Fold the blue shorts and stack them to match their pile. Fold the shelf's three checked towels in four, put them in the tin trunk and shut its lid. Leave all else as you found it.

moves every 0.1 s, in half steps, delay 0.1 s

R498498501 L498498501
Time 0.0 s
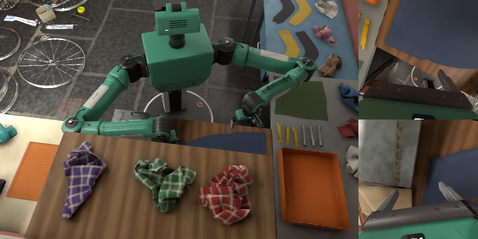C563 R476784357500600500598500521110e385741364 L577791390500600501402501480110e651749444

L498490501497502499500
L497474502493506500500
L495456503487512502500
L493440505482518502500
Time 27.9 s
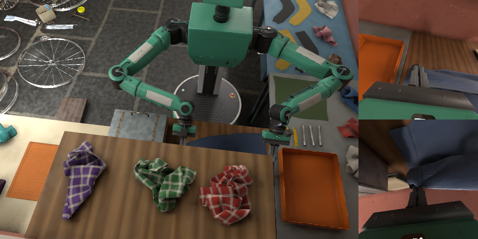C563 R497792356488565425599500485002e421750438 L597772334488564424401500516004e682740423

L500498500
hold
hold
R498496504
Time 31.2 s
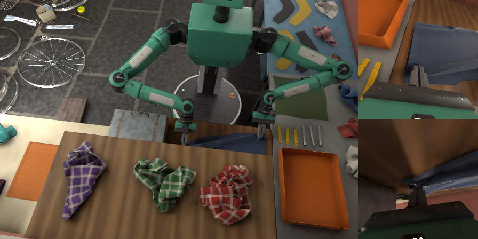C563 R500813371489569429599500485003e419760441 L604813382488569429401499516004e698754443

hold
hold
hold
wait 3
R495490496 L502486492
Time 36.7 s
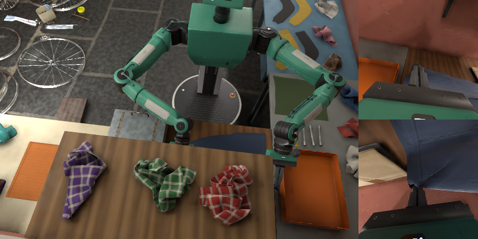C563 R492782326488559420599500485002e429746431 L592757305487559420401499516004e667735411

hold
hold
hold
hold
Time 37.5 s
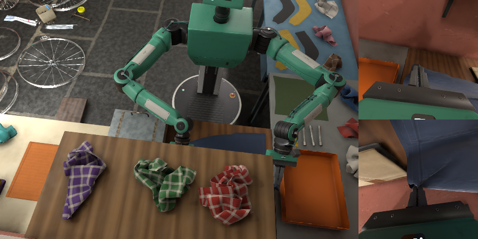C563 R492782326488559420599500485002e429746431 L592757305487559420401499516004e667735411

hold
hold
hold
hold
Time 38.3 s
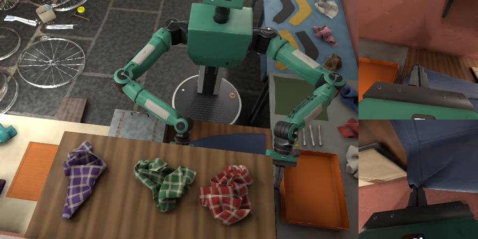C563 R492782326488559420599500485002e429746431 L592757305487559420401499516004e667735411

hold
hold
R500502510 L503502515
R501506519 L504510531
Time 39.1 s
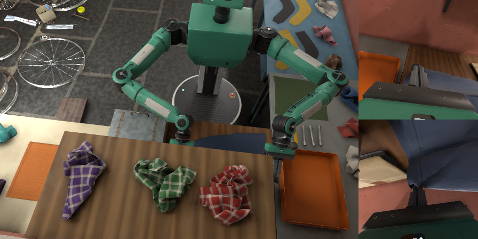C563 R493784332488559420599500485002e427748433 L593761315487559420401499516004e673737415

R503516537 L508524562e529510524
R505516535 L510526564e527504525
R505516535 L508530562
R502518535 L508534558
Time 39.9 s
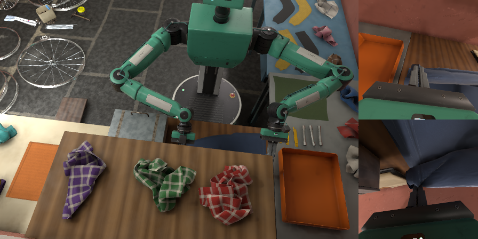C563 R495793346488559420599500485002e423752437 L597776339487559420401499516004e686743426

R503524532503500501500 L507544549
R504522531503502501500 L507546549
R504522531503502501500 L507546549e515510519
R504524531503500501500 L505546547
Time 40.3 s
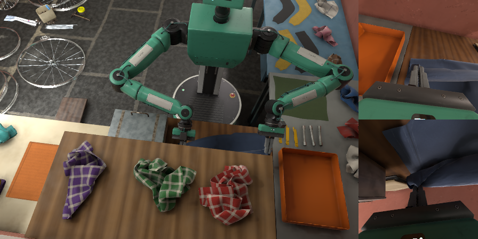C563 R497798353488561421599500485002e421754438 L599786349487559420401499516004e690748431

R501526530 L505548543
R502528528502500499500 L505552540
R502528528503500498500 L505554540501500497500
R502528528504500499500 L505554540
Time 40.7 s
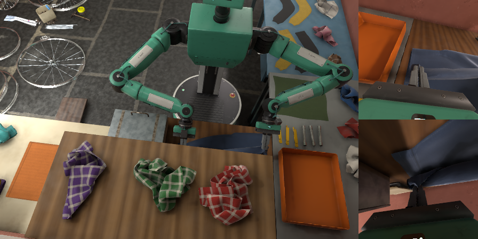C563 R497804359488562423599500485002e421757439 L600797358487559420401499516004e693751435

R502526525 L505548535
R502522521 L503540529
R500516517502502499500 L503530522
R499510513 L502520518
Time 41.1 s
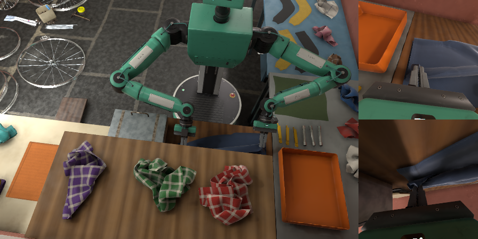C563 R498810364488563424599500485002e420760440 L601808365487559420401500516004e694756437

L501510512
R498500504
hold
hold
hold
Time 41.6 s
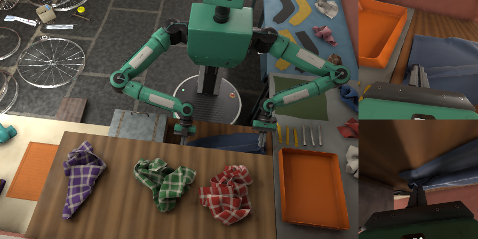C563 R498811365488564424599500485002e420761440 L601810366487559420401500516004e695757438

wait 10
R500498507 L501498504
R500498514 L502500506
R500500517 L502502506
R501500516500500500517 L500502507500500500516
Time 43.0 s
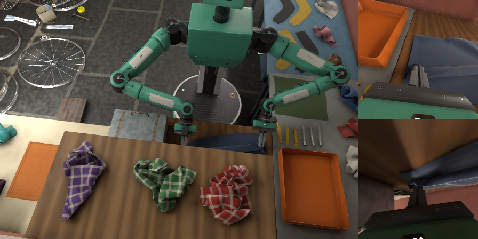C563 R498811366488564424599500485002e420761441 L602810367487559420401500516004e695757439

R502500513 L500500507
R500498510501500502538 L501498509500498500530
R498498508 L500496510
R501496509 L500496510500500500500
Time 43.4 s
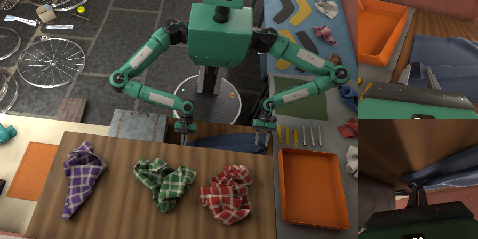C563 R499811368488564424599500485015e419762441 L602810368488559420401500515040e695757439

R502492518502500499500 L500492517504502499500e501488502
R506486527506500498500 L502486528509500499500
R508478540509500499500 L504474541513500498500
R510472551511500498500 L507470546519500496500
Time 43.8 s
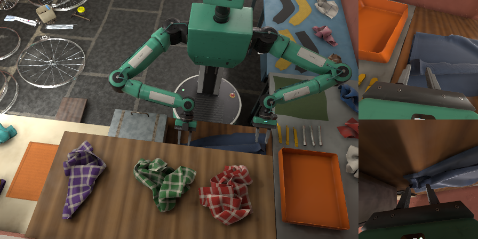C563 R500809373488567426599500485040e419761441 L602808372488563423401500515040e696755440

R513466544517500496500 L505466533522500497500
R512464528522500497500 L500464514524500496500
R512462521525500498500 L499464506524500496500
R513462523524500496500 L499462506527500496500
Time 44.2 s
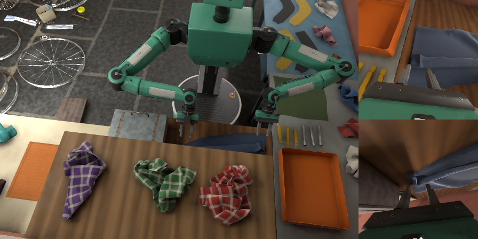C563 R502802380490576436599500485040e419756441 L604801378490575434401500515040e697751442

R513460523524500496500 L498462508527500496500
R513460523524500496500 L498462508524500496500
R512464521522500497500 L498466508522500497500
R511468519518500498500 L500470507521500498500e491476487
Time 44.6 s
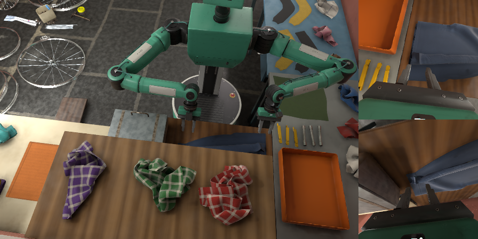C563 R505794385492586450599500485040e421750438 L604794379492586449401500515040e695746439

R507476514513500498500 L499476506513500498500
R504482509509500499500 L499482506509500499500
R500490507504500499500
L501496502502500499500
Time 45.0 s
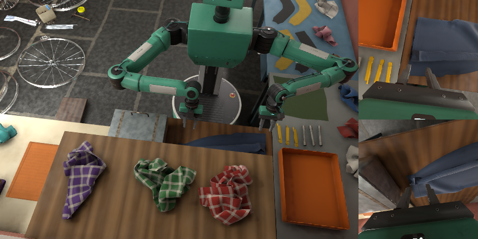C563 R507790387493590458599500485040e422747437 L604790380493590458401499515040e694742437

hold
L498498501
hold
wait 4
R509502492504500499507 L493504493504500499507
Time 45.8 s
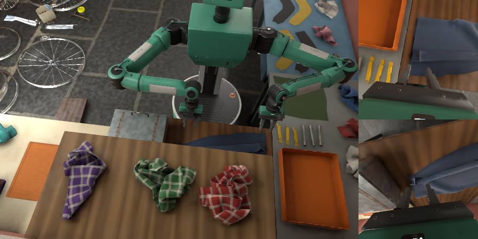C563 R507790387493590458599500485040e422746437 L604790380493591458401500515040e694742436

R518508480509500499522 L483510482509500499523
R531516467513500498500 L474516469515500497500
R538520460518500498514 L470520463519500496516
R541520457519500496500 L467522459521500498500
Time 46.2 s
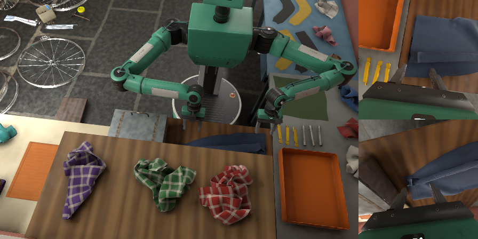C563 R511792383494593464599500485062e427747433 L601792376495593464401500515063e690742431

R542520459519500496515 L467522459521500498515
R542518459517500496500 L469520461519500496500
R541518457517500496515 L467520462519500496515
R541520457519500496500 L467520462519500496500
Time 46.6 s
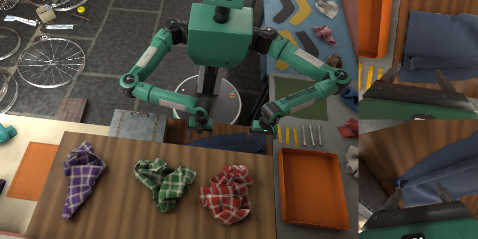C563 R520796373496597478599500485091e439750425 L594797367497598479401500515095e679743419

R541520457519500496503 L469522461521500498500e442502455
R534526458519500496500 L473528468521500498500
R525534459521500495500 L478534474522500497500
R519540460522500497500 L481540479522500497500
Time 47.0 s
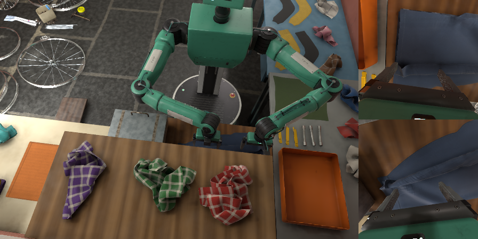C563 R528802363499600493599500485110e452752419 L588803358499600495401500515110e667744410

R516542463522500497500 L482542481519500496500
R512542475517500496500 L489540491513500498500
R508540490509500499500 L494538499506500498500
R503532501 L499530506502500499500
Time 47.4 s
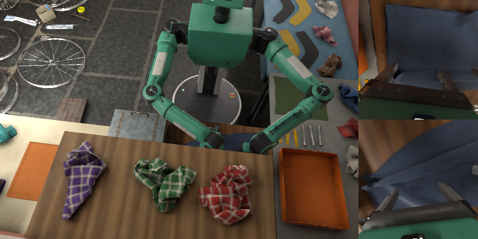C563 R532811355502600509599500485110e465757416 L584812354501600510401500515110e658748405

R500524507500500500500 L498522508
R497512514 L501510512
R499502520 L501502519
R503498529 L504498531
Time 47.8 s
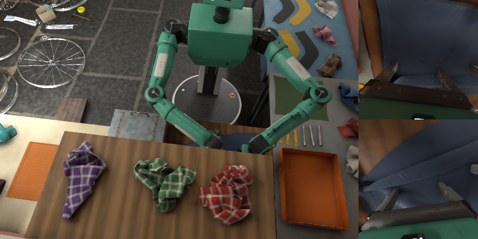C563 R532817356501599511599500485110e465760416 L584817356502599510401500515110e658751405

R506498537 L504496538e516498509
R505496540 L504496541e516494509
R504498541 L504498541
R504498541 L504498541
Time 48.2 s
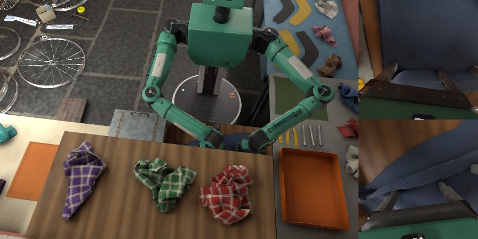C563 R534817363501599510599500485110e462761417 L586817363502599510401500515110e662750407

R503498539 L505498540
R505498540 L505498540
R505498540 L507498542
R504498541 L504498541
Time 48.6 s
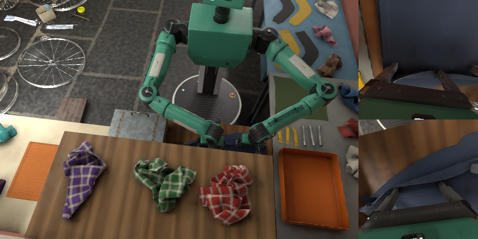C563 R535817371501599510599500485110e458762418 L587817371501599510401500515110e667751410

R504500541 L504498541
R505498540 L504498541
R504498538 L505498540
R503496539 L505498540e514492510
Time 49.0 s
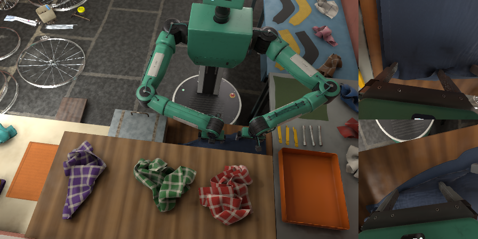C563 R536817380501599510599500485110e455763419 L588817380501599510401500515110e671751413

R504496541 L504496541e511496509
R505494540 L504494541e511496509
R504494538 L505492540e512500511
R504488534496500501500 L505486535496500501500e516496513
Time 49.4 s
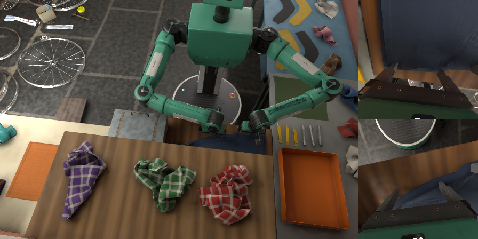C563 R537816388501599510599500485110e452763420 L589817388501599510401500515110e674750415

R502478528491500501500 L502476528491500501500
R500474522488500501500 L501472523488500501500
R501474516488500501500 L502472518488500501500
R500480514491500501500 L502480513491500501500
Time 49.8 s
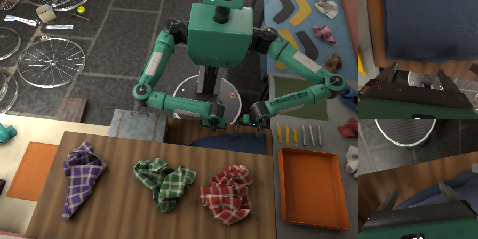C563 R538812394501600504599500485110e450761421 L590813394501600504401500515110e678748418

R500486510 L498486508
R499492506498500501500 L499492506
hold
hold
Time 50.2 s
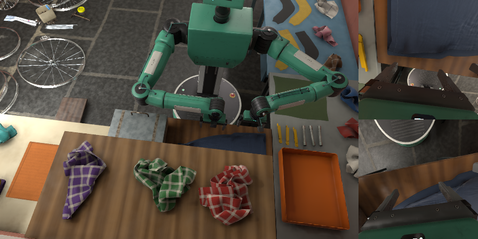C563 R538810396500600500599500484110e450759421 L591810396500600501401500515110e680747420

hold
Re499482498
Re498458497
Re499442496
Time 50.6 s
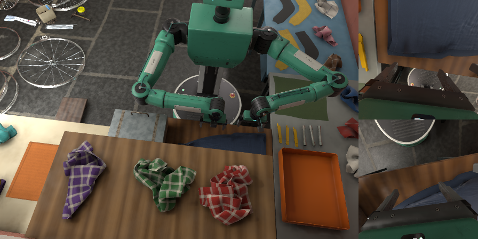C563 R538810396500600500599500485110e450758421 L591810396500600501401500515110e680747420

Re499434496
R499498503499500498500e502434499
Re504454499
R498498501
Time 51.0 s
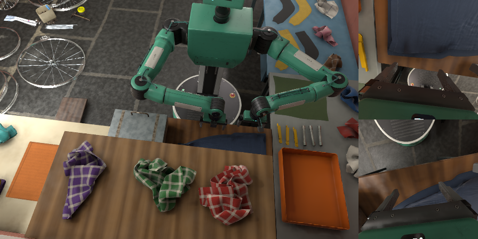C563 R538810396500600500599500485110e450744420 L591810396500600501401500515110e680747420

hold
hold
hold
R498496501500506500500 L498496494497508499500
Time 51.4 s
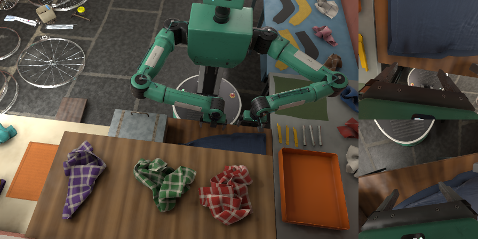C563 R538810396500600500599500485110e450742420 L591810396500600501401500515110e680747420

R497496502500516500500 L497494485497516499497
R494496502500524500500 L496492476500524500500
R492494503500530500496 L496490469500532500496
R491494504500534500500 L495488465500536500500
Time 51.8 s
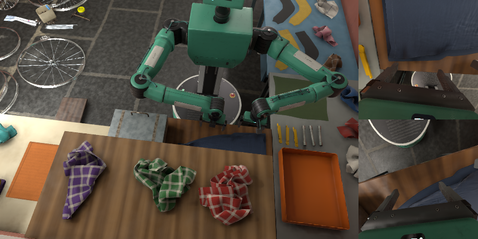C563 R538809396500600500596500472108e450741420 L590809392500600500404500529105e679747419

R491494504500534500500 L494488466500536500500
R491494501500534500500 L495490467500534500500
R491494501500534500496 L496490466497536499497
R492494503500534500500 L495488465497536499500e484490487
